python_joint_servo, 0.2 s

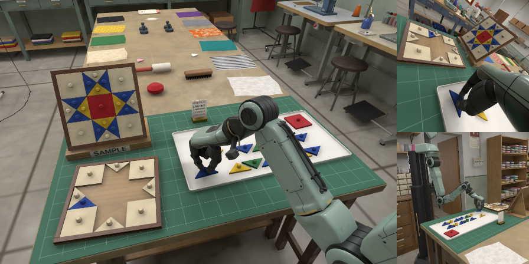R joints 12 6 119 13 -90 -18, 573 -38 48, 0 0 -100, 98 18 0, 0, tips 19 42 149, 22 70 150, 8 52 86, -14 49 76. Torso joints 653. Base. Camera 245 339 583, 53 -57 -63, -73 -69 0
arm.servo_j([0.209, 0.107, 2.071, 0.231, -1.567, -0.321])
arm.gripper.move(0.000)
arm.move_thumb(0.019, 0.042, 0.149)
arm.move_index(0.022, 0.070, 0.150)
arm.move_middle(0.008, 0.052, 0.086)
arm.move_ring(-0.014, 0.049, 0.076)
torso.move(0.653)
base.move(0.000, 0.000, 0.000)

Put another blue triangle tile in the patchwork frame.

arm.servo_j([0.161, 0.149, 2.101, 0.196, -1.628, -0.258])
arm.move_thumb(0.021, 0.052, 0.146)
arm.move_index(0.023, 0.060, 0.147)
arm.move_middle(0.008, 0.052, 0.082)
arm.move_ring(-0.014, 0.049, 0.074)
